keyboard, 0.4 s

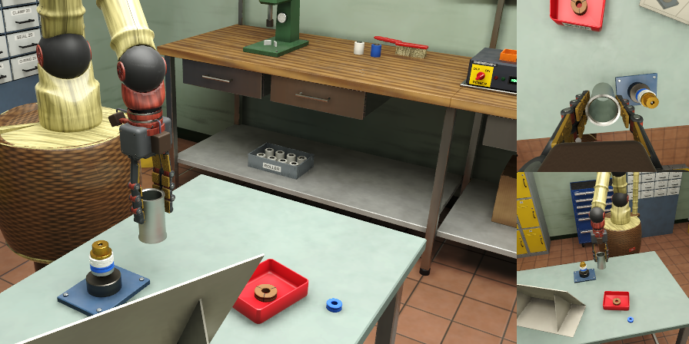R -198 558 1039, 1 100 0, -57 0 -82, 54. Camera 704, 1 42 91, 100 -2 0

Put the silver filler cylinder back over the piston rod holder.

> a54 r36 s53 x10
